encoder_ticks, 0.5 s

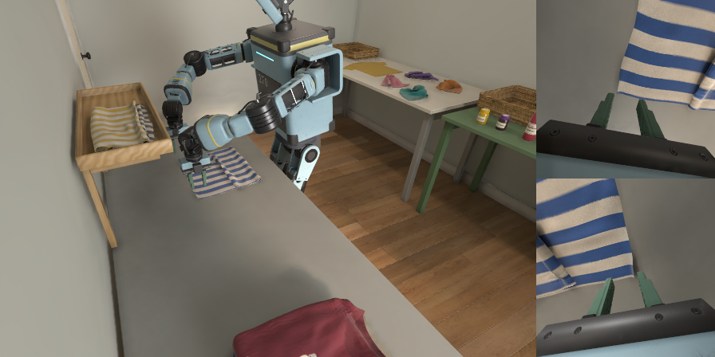R joints 90 19 -110 74 90 -66 -34, 502 -112 868, -1 0 -100, 100 1 -1, 40. L joints 89 31 -108 79 87 -67 -41, 503 206 870, -2 0 -100, -100 0 2, 39. Torso joints 514. Base. Camera 715 1285 1611, -36 -75 -56, -90 44 0
3076,2260,794,2890,3067,1292,1660,40,3066,2406,823,2949,3041,1284,1585,39,514,0,0,2048

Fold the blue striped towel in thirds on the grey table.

3073,2255,797,2873,3066,1292,1649,40,3063,2397,827,2926,3041,1285,1572,39,514,0,0,2048
